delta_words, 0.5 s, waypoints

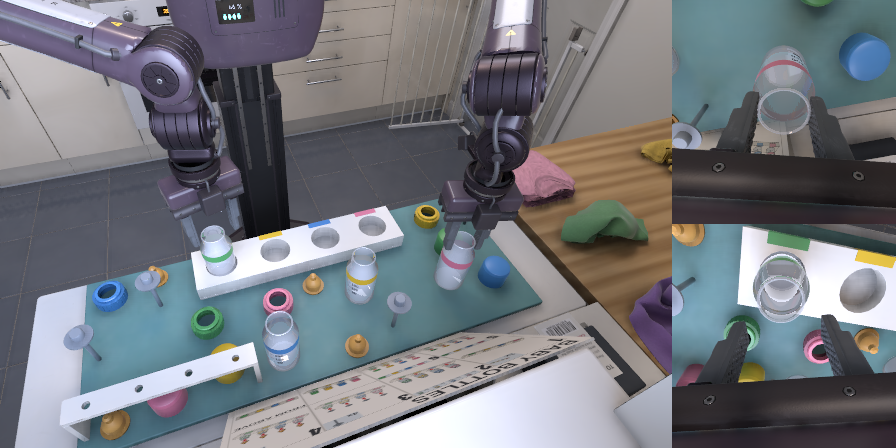R -188 510 453, 0 100 0, 81 0 58, 60. L 236 519 446, 0 100 -1, 100 0 5, 40. Base. Camera 670, 2 73 68, 100 -3 0

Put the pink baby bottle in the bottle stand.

R right 113 up 9 near 143 tipaway 0 L left 128 up 29 away 121 tipaway 0 close 10 B500500500
